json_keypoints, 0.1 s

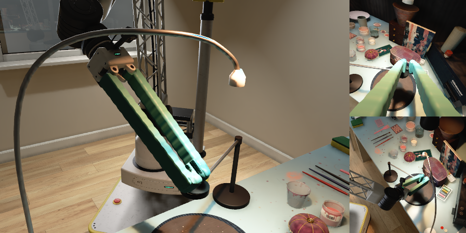R 790 277 231, 34 70 -63, 93 -37 9, 9. Camera 1273 335 558, -90 -18 -39, -21 98 3
{"arm": {"points": [748.8, 193.6, 307.1, 776.0, 282.4, 229.7, 803.1, 271.7, 232.4]}}

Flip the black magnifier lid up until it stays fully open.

{"arm": {"points": [732.8, 199.0, 311.2, 771.2, 283.3, 233.7, 795.1, 273.8, 239.8]}}
